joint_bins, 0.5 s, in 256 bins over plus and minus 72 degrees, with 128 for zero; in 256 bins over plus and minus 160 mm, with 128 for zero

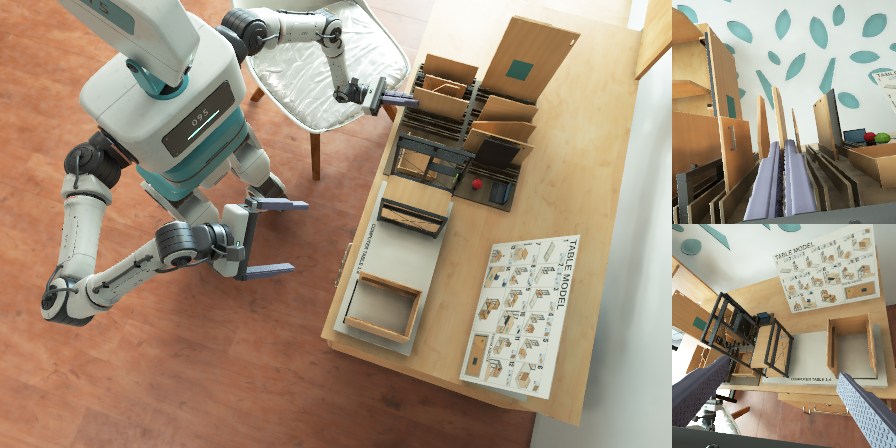R joints 99 47 -64 104 103 -71 -131, 505 -70 501, 38 65 -66, 35 -76 -55, 128. L joints 12 56 -92 56 -67 -95 -4, 374 606 64, 89 37 26, 38 -92 0, 4. Torso joints 380. Base. Camera 770 -229 1482, -21 23 -95, 75 66 -1

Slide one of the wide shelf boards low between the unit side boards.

128 128 128 128 128 128 128 255 134 152 121 169 121 120 110 0 129 128 128 128
